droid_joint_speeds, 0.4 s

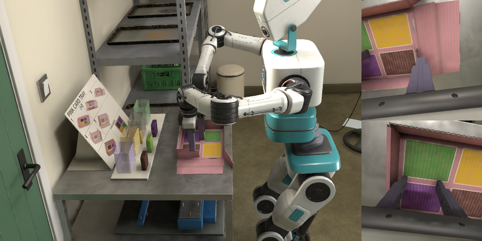R joints 102 23 -114 105 -84 69 -102, 412 -75 14, 0 0 -100, 0 100 0, 68. L joints 102 38 -106 106 99 -75 65, 438 133 62, -1 -9 -100, 0 100 -9, 0. Torso joints 322. Base. Camera 279 1680 1003, 11 -88 -46, -99 -9 -7

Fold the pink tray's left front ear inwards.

[-0.01, 0.00, 0.00, -0.01, -0.01, -0.01, 0.00, 0.47, 0.19, 0.09, -0.01, 0.58, 0.14, -0.21, 0.46, 1.00, 0.004, 0.000, 0.000, 0.000]
